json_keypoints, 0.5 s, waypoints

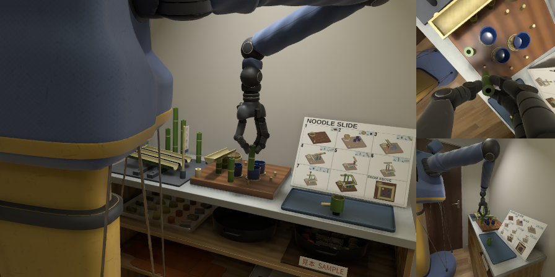R 559 -363 981, 1 -6 -100, 62 -78 5, 9, tips 0 -16 175, 15 15 177, -15 15 177. Base. Camera -751 -499 1341, 94 22 -24, 23 -97 3
{"arm": {"points": [558.4, -354.9, 1100.3, 550.0, -351.4, 979.7, 568.0, -373.8, 981.3], "thumb": [0.0, -15.9, 175.3], "index": [15.2, 15.3, 177.4], "middle": [-15.2, 15.3, 177.2]}, "base": [0.0, 0.0, 0.000]}

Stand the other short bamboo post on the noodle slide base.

{"arm": {"points": [558.3, -354.3, 1067.8, 552.9, -354.6, 947.5, 565.4, -370.1, 948.7], "thumb": [0.0, 4.3, 165.7], "index": [15.2, -2.5, 169.5], "middle": [-15.2, 0.2, 171.3]}, "base": [0.0, 0.1, -0.001]}
